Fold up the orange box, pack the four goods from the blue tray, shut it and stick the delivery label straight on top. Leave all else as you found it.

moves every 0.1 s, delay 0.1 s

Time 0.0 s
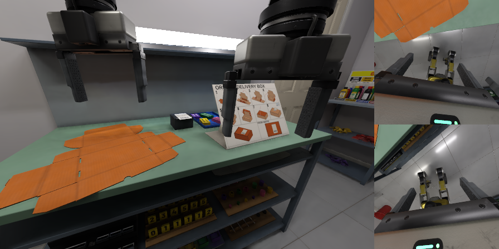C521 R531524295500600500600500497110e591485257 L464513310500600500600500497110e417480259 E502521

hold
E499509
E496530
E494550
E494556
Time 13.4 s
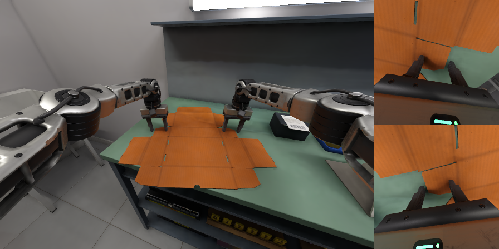C535 R554596370494600501400494504060e576534301 L466596372506600500400506502061e444534303 E500534

R491499500 L508499499
R494497500 L503497499
R496491500500499499500 L502491500500500501500
R495484500500499497500 L504485500500500503500
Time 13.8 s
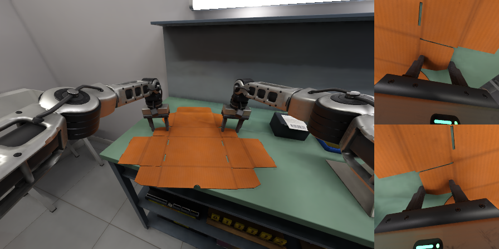C535 R552595370495600500400495503060e575533300 L467594372505600500400505502061e444532303 E500534

R491479500500500497500 L508479500500500504500
R489479500500500497500 L510478499500500503500
R497492500500500502500 L502492499500501498500
R507509500500500508500 L492509500500500492500
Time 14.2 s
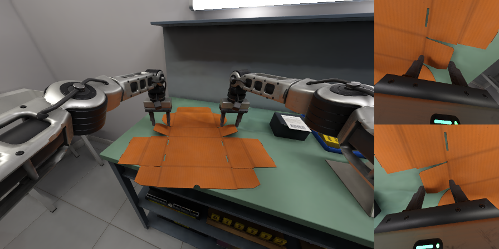C535 R550588370498600500400498503060e573530301 L469587372502600500400502503060e447529303 E500534

R509519500500500511500 L490519501500500489500
R505518500500500511500 L495518501500500489500
R499510500501500508500 L501511500500500492500
R495501500501500506500 L506501500500500493500
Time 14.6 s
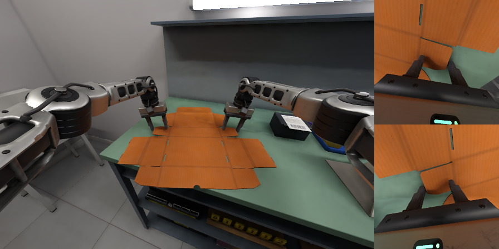C535 R552595370484599501401484503060e579535299 L467594372517599500401517502060e438533303 E500534

R493492500500500509500 L507491500500500491500
R492486500500500512500 L508486500499500488500
R489483500500500514500 L511483499499500486500
R486483500500499514500 L514483499500500486500
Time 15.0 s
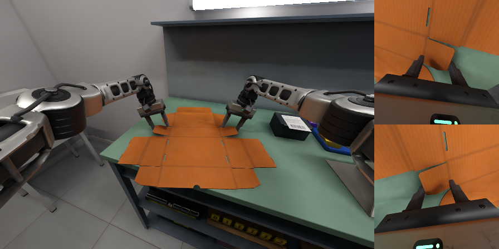C535 R550589370468595501405468504060e582535299 L469589372532595500405532502061e434532302 E500534

R486488500500499511500 L514488499500500489500
R488493500500500507500 L511494500500500493500
R493497501 L507499500
R497499501
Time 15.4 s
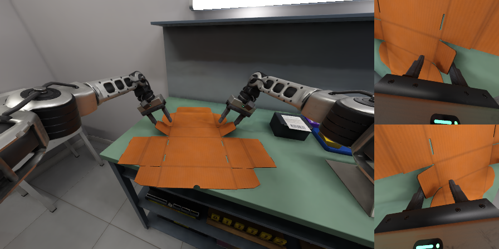C535 R545586370458591501409458503060e582535298 L474586372542591500409542502060e433532302 E500534

hold
R500500500500500500460 L500500500500500500460
R500500500500500500460 L500500500500500500460
R500500500500500500460 L500500500500500500460
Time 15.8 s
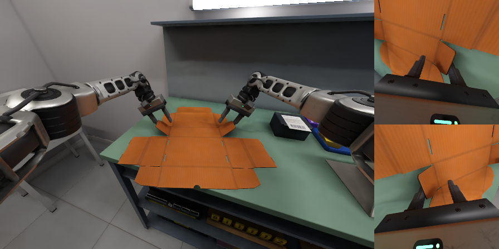C535 R545586370458591501409458503039e582535299 L474586372542591500409542502040e433532302 E500534

R500500500500500500476 L501500500500500500476
hold
hold
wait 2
R501499497506499504500 L498499497505501497500
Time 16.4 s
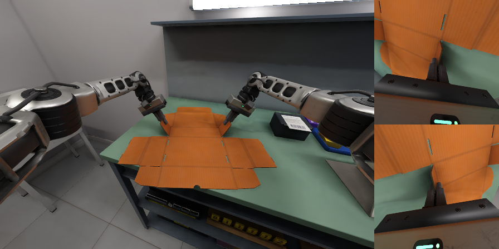C535 R545586370458591501409458503002e582535299 L474586372542591500409542502002e433532302 E500534

R503497494512498507500 L497498494511503493500e455491489
R503497493514497507500e541502478 L496497492513504492500
R503496492516495508500e536504477 L496496491514505491500
R504497489519490511500e537512472 L495496489518510488500
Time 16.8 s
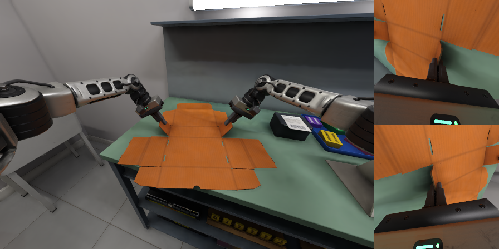C535 R546585367449585514414450493002e599537290 L473585370552585513414550512002e413530296 E500534

R506498487522485513500e533519472 L493498486520516486500
R506500487522480512500e522519479 L493500486520520487500
R506503489521478510500e512521485 L493503488520523489500
R506504491520476507500 L493504491520525491500
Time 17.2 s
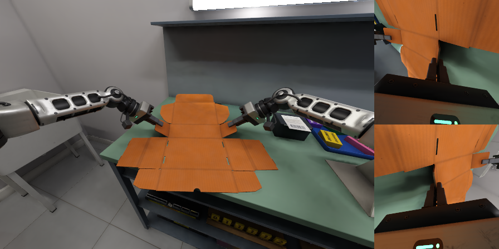C535 R548584363431568526428440465005e609543281 L471583365570568523430560539005e400537289 E500534

R506506492520474504500 L493506492520526494500
R506507493521473501500 L493507493520526497500
R505507494521474499500 L494507495521526500500
R504506495522475497500 L496506496522525502500
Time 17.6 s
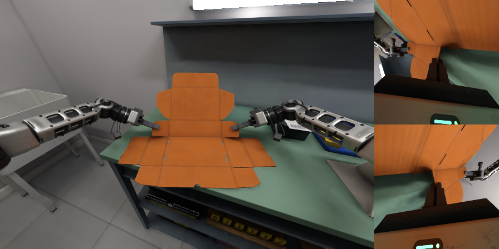C535 R551585360416551517456453424003e608553280 L468585362585551512460547579003e400550287 E500534

R503506496523477494500 L497506497523523504500
R502505498524479492500 L498505498524521506500
R501504498525480491500 L498504498525520508500
R501503499526482491500 L499503499526518508500
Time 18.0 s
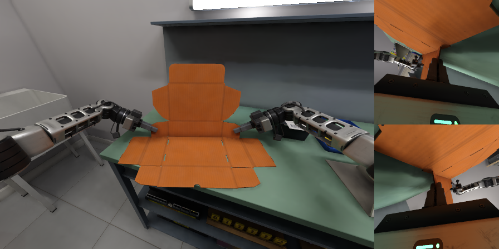C535 R552587358415552507483485403003e604554282 L466587361586551502488515598003e404551289 E500534

R500502499526484491500 L500502499527516508500
R499501499527485491500 L501502498527514508500
R499501498528486491500 L501501498528513507500
R498500498528488492500 L502500498528513507500e488496491
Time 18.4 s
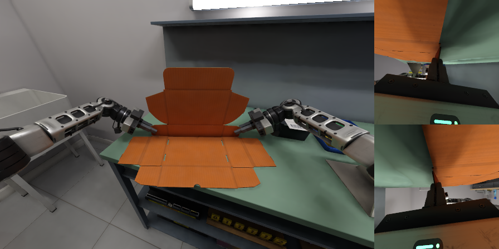C535 R553588357419557509507525404002e607554280 L466587360582557505512475596002e401552287 E500534

R498500497528489492500 L502500497528512507500
R498500497528490491500 L502500497528510507500
R497500496528491490500 L502500496528509508500
R497500496528492490500e515497482 L502500495529508509500
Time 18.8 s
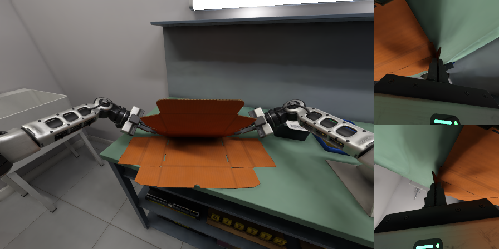C535 R552588356422560519525557422002e611555275 L466587359579560514529443577002e396551284 E500534

R497500496525494491500 L503501495525506508500
R498500497514497494500 L502501497514503504500
hold
L501501501
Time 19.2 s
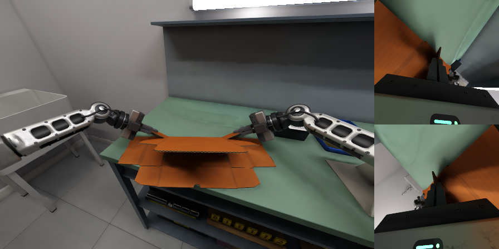C535 R551587354427560532540576448002e616554269 L467587357575560528542424550002e391552278 E500534

hold
hold
R500501504488505504500 L500501503488496497500
R501501506476508508500 L499501505476493494500
R501501507472510509500 L500502506471490493500
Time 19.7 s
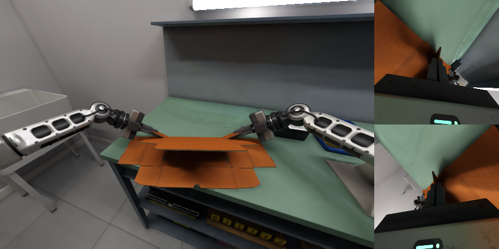C535 R552587355425561526535570438002e613555273 L467587357577560522538430560002e394552281 E500534

R501502505472511508500 L500502505471489494500
R501502504472513506500 L500502504472488496500
R500502504472514504500 L500503504472486498500
R500502503473516501500 L500503503473484500500
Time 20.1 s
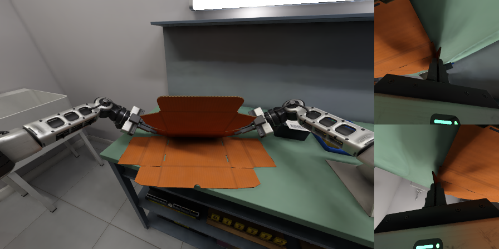C535 R552588357421560515518545413002e609554278 L466587359580559510523455586002e399551285 E500534

R499502502474518499500 L500502502474482502500e505490507
R499501500475520497500 L501502500475480505500
R498500498477522495500 L502501498477478507500
R497500495481524493500 L503500494482476507500
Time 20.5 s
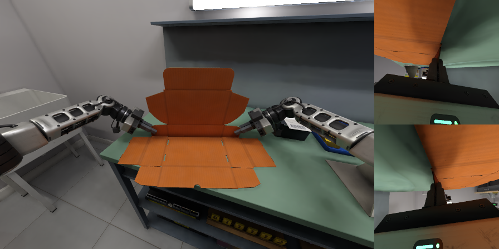C535 R553588357424564511489504401002e608551280 L466588359577564507495496600002e400547287 E500534

R495500493485526492500 L505499492486474508500
R493499491488527492500 L506499490488472509500
R492499490490528492500 L508499490490472509500
R491499490492528491500e506490495 L509499489493472509500e496469497
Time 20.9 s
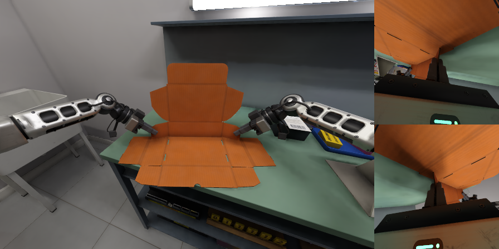C535 R552587354437574525450487414002e615546273 L467587356564574522455513588002e393539283 E500534

R490500491493528491500e505481496 L510499490494472509500
R489500492494528492500 L511500490494473508500
R489501492495527492500 L511500491495473508500
R488502493496528492500 L512501492496472508500
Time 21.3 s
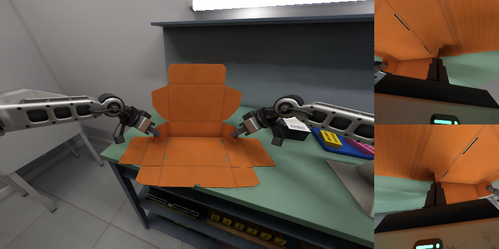C535 R548586351461582541417488445002e616539273 L471586352542582539420512559002e396526284 E500534

R487502493496529492500 L513502493497471508500
R487503495497529493500 L514502494498471507500
R487504496497529493500 L514503495498471507500
R487504498497530494500 L514503497498471507500
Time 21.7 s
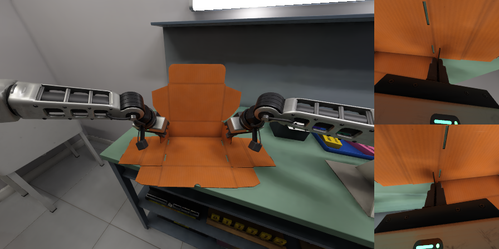C535 R542586349490585551401497486002e607537283 L476586350513585551402504519002e410519292 E500534

R487504499497529494500 L514503498498472506500
R492504499498519497500e473495519 L509503498498481503500
hold
R500504498498502501500
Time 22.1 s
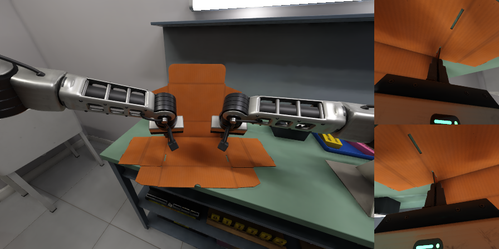C535 R537585348513585551402504519002e596534291 L481585349489585551401496486002e422517297 E500534

hold
hold
R501504499498501501540 L500503499498499499540
R501504499498501501540 L500503499498499499540
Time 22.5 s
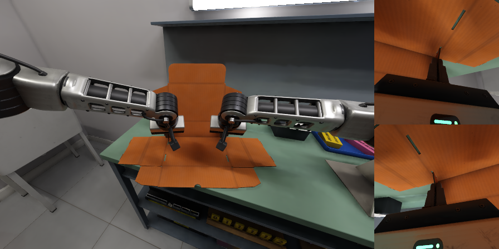C535 R537585348514585551402504519005e596535292 L481585349490585551401496486003e422517297 E500534

R501501500498501501540 L500501500499499499540
L500500500500500500518
L500500500500500500500
hold
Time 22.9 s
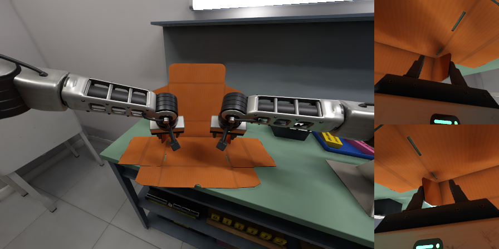C535 R538586348513586549402504520060e596535291 L481586349490586550401496486061e422517297 E500534

hold
R506501500 L494500500
R513499498 L486499499
R516488488500499500500 L483487489499501500500
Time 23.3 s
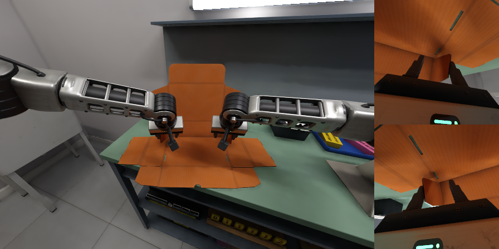C535 R540586347513586548402504520060e598535290 L478586349490586550401497485060e419517296 E500534

R515475477499497500500 L484475478499503501500e478482485
R512476475497491498500 L487476476498509502500e478482483
R509485479495483496500 L490485480495517504500
R508492482492473494500 L491493482491527506500
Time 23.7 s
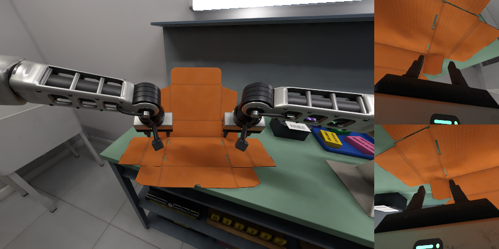C535 R546577338509588547400507505060e607531283 L472577340494588548400493500060e410511289 E500534

R508495481490465493500 L491495481490535508500
R508498481489462493500 L491498482489538508500
R508500483488461492500 L492501484489539509500
R507501484488461492500 L492502485489539509500
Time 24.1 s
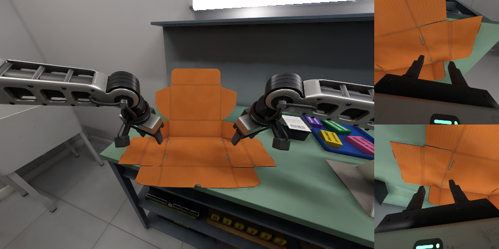C535 R549576330496594533414514451060e614530275 L468576332506594533417486554060e400512284 E500534

R508501484489461492500 L491502484489539509500
R509502484489461492500e502496497 L490501485489539508500e495502497
R508502484489460492500 L491501485490540508500e498501499
R507503485491460492500 L492503485491540508500e500503501
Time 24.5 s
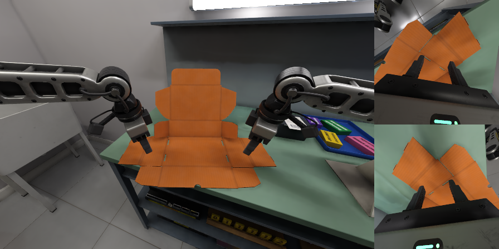C535 R553577323494599513459509409060e615529274 L464576325507599513464490593060e398514282 E500534

R506504486493460493500 L493504486493541507500e501504502
R504505487495459495500 L495505487495541505500
R502506487497458497500 L496506488497541504500
R500507488499458498500 L499507488499541502500
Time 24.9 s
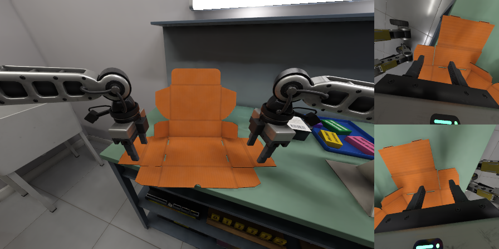C535 R555578317497600503512503401060e615530274 L462578320503600503517497598060e398516283 E500534

R499508489500459499500 L501508489500542500500
R498510490501459500500 L502509490501542499500e497506499
R497510490501459501500 L503509490501541499500e497505499
R496509490501459502500 L503509489501541499500e497506499
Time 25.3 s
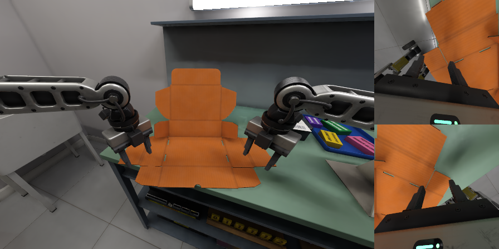C535 R554582312497600502569503427060e616532272 L462582315504600501573497569060e396519282 E500534

R496509490501459502500 L503509490502541499500e497506499
R497510490502458501500 L503509490502541498500
R497510489502460501500 L503509490501540498500
R498505493501475501500 L502506493500526499500
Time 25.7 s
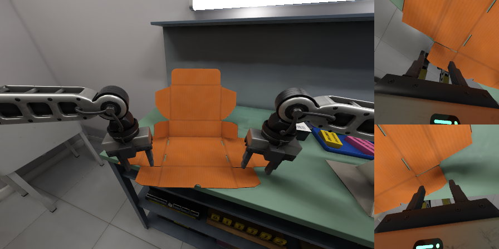C535 R553586308494600501598506482060e618534270 L464586310506600500599494513060e395522282 E500534

R499502498500491500500 L501502497500509500500
hold
hold
R501512502500500500500e500500500 L500513501
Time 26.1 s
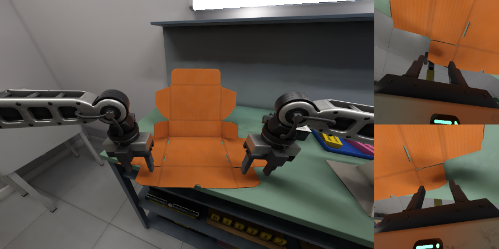C535 R552587307494600500600507497060e618535270 L464587309507600499600493498060e394523282 E500534

R501524503 L501524501500499500500
R501523502 L501523500500499499500
R499514500 L501514500500500498500
R495506499 L504507500
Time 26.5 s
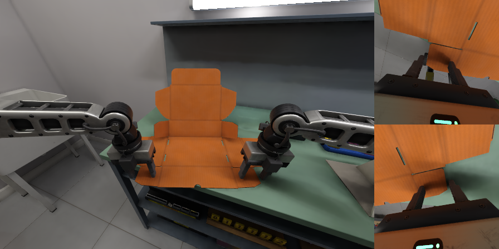C535 R552596307493600500600507497060e618538270 L464595309508600499600492498060e394528283 E500534

R493502500 L507502500
R494499500 L506499500
R497497500 L503496500
R497491500500499499500 L503490500500500502500
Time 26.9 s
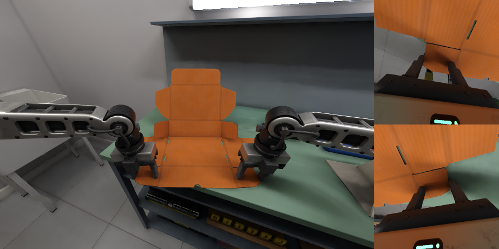C535 R551596307494600500600506497060e617538272 L466596309508600499600492498061e396528284 E500534

R495485500500499498500 L505484500501500505500
R491479500500500497500 L508479500501500505500
R490478500500500498500 L510478499500500503500e512484506
R498492500500500503500 L502493500500500497500
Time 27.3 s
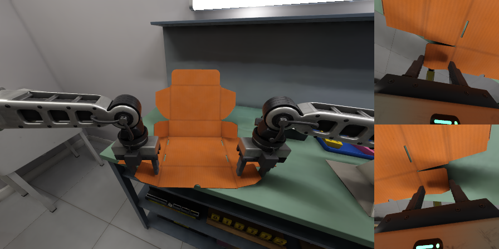C535 R549589307499600500600501498061e614535275 L468589309500600500600500499061e399524286 E500534

R508510500500500508500 L492510500500500492500
R509518500500500510500 L490518500500500490500
R505518500501500510500 L495518500500500489500
R499511500501500509500 L501511500499500491500
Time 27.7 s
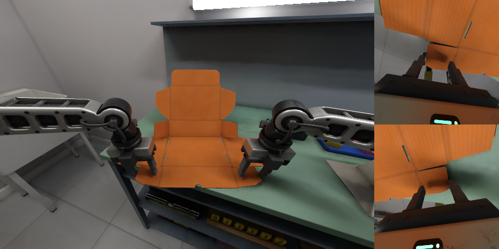C535 R551593307488599500599512498060e618537270 L466593309512599500599488499060e394526283 E500534

R495501500500500507500 L505501500499500494500
R493492500500500509500 L507492501500500492500
R492486501500500512500 L507486500500500488500
R491482500500500513500 L508482499500500486500
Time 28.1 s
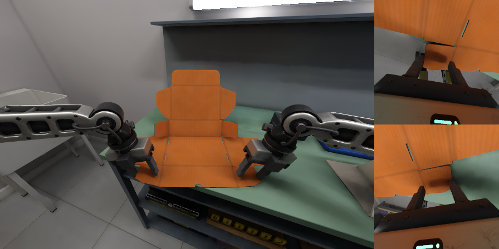C535 R549592307472596500596528498060e622539264 L468591309527596499596473499060e389530278 E500534

R491483500500500513500 L510483500500500487500
R491488500500500510500 L511488500500500490500
R491493501500500506500 L510494500500500494500
R493497500 L506499500
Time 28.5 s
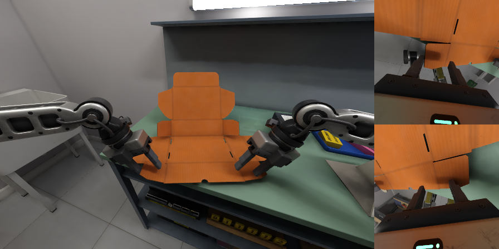C535 R545586308459591501591541498060e623539261 L472586309541591499591459499060e386531275 E500534

L502500500
hold
R500500500500500500460 L500500500500500499460
R500500500500500500460 L500500500500500499460
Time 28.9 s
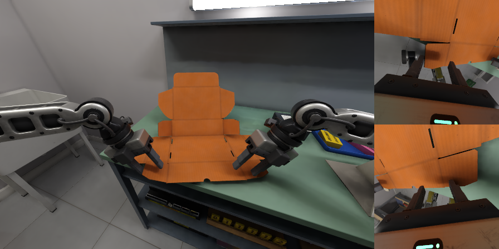C535 R544586308458591501591542498045e623539261 L473586309542591499591458499056e386531275 E500534

R500500500500500500460 L500500500500500500460
R501501500500500500481 L500500500500500500475
hold
R500500500
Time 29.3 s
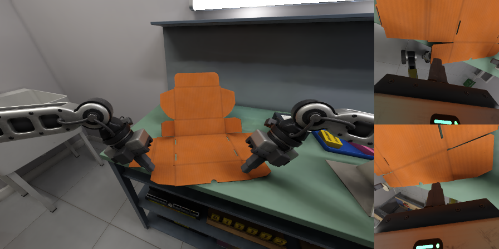C535 R544586308458591501591542498000e623539261 L473586309543590499590457499000e386531275 E500534

hold
hold
R500500500500500500530 L500500500500500501530
hold
L500500500500500500500
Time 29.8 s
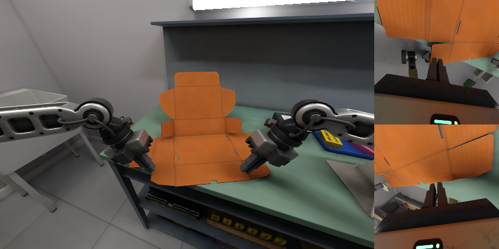C535 R544586308458591501591542498021e623539261 L473586309542591499591458499018e386531275 E500534

hold
R503494500500500500511 L497494500500500500511
R508482500 L492482500
R513477500500500497512 L487477500500500503512e495487492
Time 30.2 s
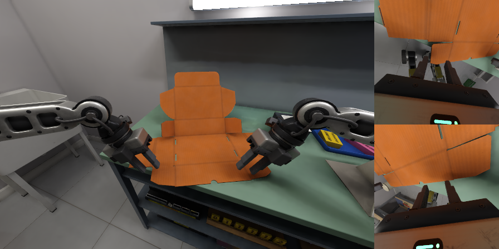C535 R545582307458591501591542498041e623538260 L471582309542591499591458499041e385530273 E500534

R516480500500500491500 L484480500500500509500
R517490500500500485505e495489509 L484490501500500515505
R515503500499500479500e491490518 L485502501500500521500
R509517500499500479500e488494522 L490515500500500521500
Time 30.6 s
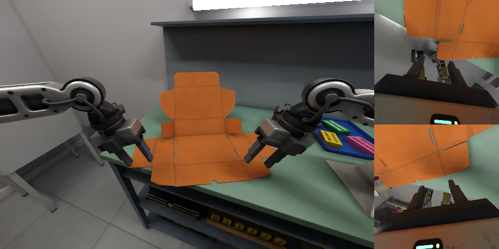C535 R552579307478598500598522498058e621534264 L464578309522598499598478499058e388524276 E500534

R501529500500500485500 L499528500500500515500
R497526500500500491500 L503526500500500509500
R498512500 L502513500
R499502500500500500503 L500503500500500500503
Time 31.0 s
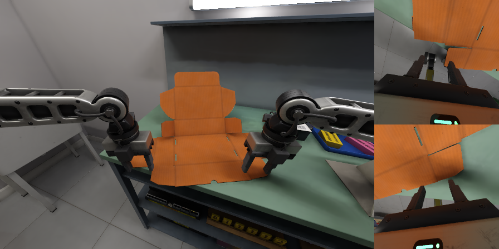C535 R552587307494600500600506498058e618535270 L464587309506600499600494499058e395523282 E500534

R500500500
hold
hold
hold
R511506507500497500500 L512506498501497500500
